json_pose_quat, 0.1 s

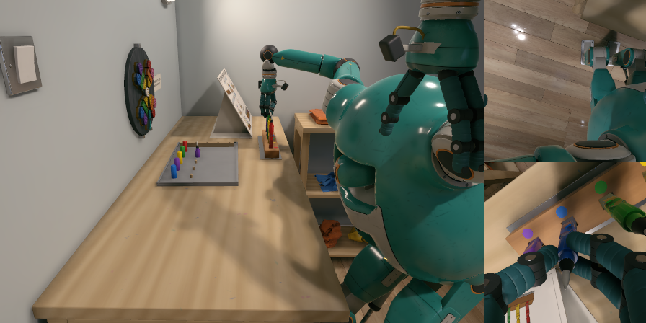R 125 -681 129, -3 -2 -100, 70 71 -4, 6, tips 0 -13 145, 12 9 146, -12 10 146. L 242 285 310, 0 0 -100, 0 -100 0, 126, tips 0 75 145, 12 -74 147, -12 -74 147. Base. Camera 580 645 441, -23 -91 -35, -97 25 0
{"right": {"position": [0.125, -0.681, 0.129], "rotation": [0.012, -0.380, -0.925, 0.015], "gripper": 0.006, "thumb": [0.000, -0.013, 0.145], "index": [0.012, 0.009, 0.146], "middle": [-0.012, 0.010, 0.146]}, "left": {"position": [0.242, 0.285, 0.310], "rotation": [0.000, 1.000, -0.001, 0.001], "gripper": 0.126, "thumb": [0.000, 0.075, 0.145], "index": [0.012, -0.074, 0.147], "middle": [-0.012, -0.074, 0.147]}, "base": [0.000, 0.000, 0.000]}

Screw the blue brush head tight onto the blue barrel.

{"right": {"position": [0.125, -0.680, 0.129], "rotation": [0.013, -0.592, -0.806, 0.012], "gripper": 0.000, "thumb": [0.000, 0.002, 0.138], "index": [0.012, -0.002, 0.141], "middle": [-0.012, -0.002, 0.141]}}
